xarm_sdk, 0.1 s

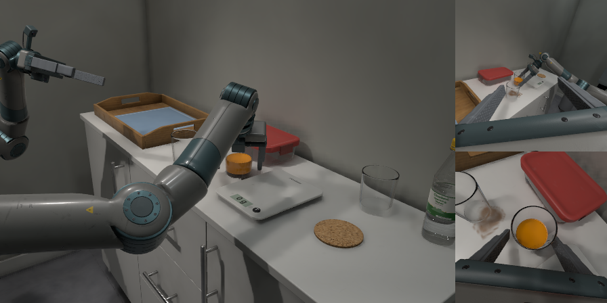R 851 -177 33, 35 44 -83, 78 -63 0, 102. L 562 130 250, 58 -80 -15, -72 -59 36, 128. Camera 254 -945 466, 55 75 -38, 81 -59 1
right.set_servo_cartesian([851.4, -176.6, 32.8, 180.0, -34.4, 51.1])
right.set_gripper_position(677)
left.set_servo_cartesian([562.1, 130.3, 250.3, 113.1, -67.0, 14.3])
left.set_gripper_position(850)

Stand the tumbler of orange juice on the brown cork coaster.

right.set_servo_cartesian([856.3, -171.2, 23.0, 179.9, -34.5, 51.1])
left.set_servo_cartesian([562.1, 130.3, 250.4, 113.1, -67.1, 14.2])
